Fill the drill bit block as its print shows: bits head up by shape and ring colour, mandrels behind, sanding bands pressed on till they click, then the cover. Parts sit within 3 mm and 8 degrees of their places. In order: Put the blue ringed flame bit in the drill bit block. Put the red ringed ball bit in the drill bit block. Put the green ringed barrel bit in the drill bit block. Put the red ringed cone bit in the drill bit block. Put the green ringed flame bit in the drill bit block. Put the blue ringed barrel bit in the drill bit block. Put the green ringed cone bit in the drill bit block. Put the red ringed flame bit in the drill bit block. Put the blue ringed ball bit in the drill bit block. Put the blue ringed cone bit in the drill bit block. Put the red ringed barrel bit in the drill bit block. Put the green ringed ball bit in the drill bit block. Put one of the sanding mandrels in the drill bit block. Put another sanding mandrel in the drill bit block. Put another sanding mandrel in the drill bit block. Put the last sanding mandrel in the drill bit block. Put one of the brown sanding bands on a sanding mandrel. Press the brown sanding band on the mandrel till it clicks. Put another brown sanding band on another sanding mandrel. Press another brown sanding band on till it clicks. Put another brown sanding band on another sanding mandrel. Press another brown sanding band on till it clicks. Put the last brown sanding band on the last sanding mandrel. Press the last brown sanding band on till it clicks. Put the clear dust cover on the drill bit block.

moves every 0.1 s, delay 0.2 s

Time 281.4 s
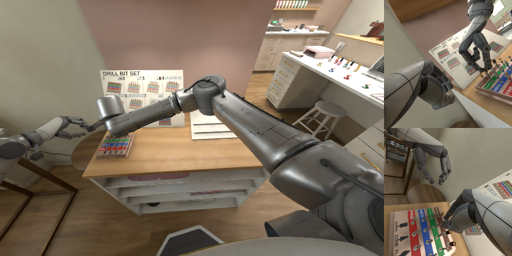C545 R406617357495600504425493566000t517541635i517560636m507547574r489544566e517555340 L372612355521582553470557424015t516465634i524434636m506434635r489433631e361604225 E486545

Rt500502500i500499500
Rt500499500i499500500
Ri500500499
Rt500499500i500501500
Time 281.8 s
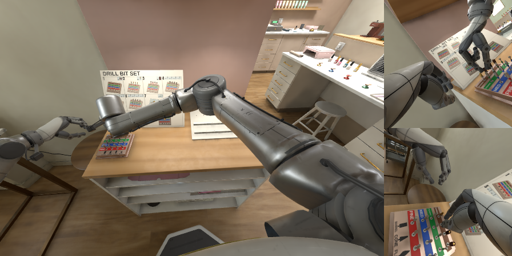C545 R406617357495600504425493566000t517540635i517562636m507547574r489544566e517555340 L372612355521582553470557424015t516465634i524434636m506434635r489433631e361604225 E486545

Rt500499500
Rt500497500i500503500
Rt499496499i499504499
Ri500503499m500500502r500499503
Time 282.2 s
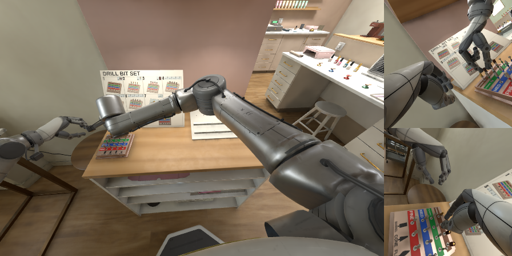C545 R406617357495600504425493566000t516539635i517563636m507547574r489544566e517555340 L372612355521582553470557424015t516465634i524434636m506434635r489433631e361604225 E486545

Rt500499499r500499504
Rm500500502r500499504
R501498499m500500502
R501497499i499500500m500500502r500500502
